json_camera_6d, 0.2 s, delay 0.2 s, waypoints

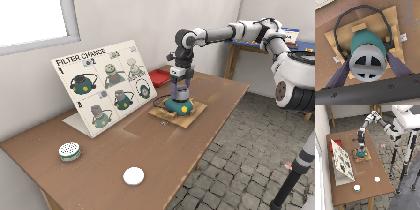R 99 -55 818, -3 86 51, 66 -37 66, 86. Base. Camera 1280, 2 -86 -51
{"arm": {"position": [0.099, -0.055, 0.818], "rotation": [-0.751, -0.358, 0.555, 0.660, -0.365, 0.657], "gripper": 0.086}, "base": [0.000, 0.000, 0.000]}

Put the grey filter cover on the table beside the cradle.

{"arm": {"position": [0.100, -0.055, 0.818], "rotation": [-0.755, -0.355, 0.551, 0.655, -0.368, 0.660], "gripper": 0.063}, "base": [-0.001, 0.000, 0.000]}
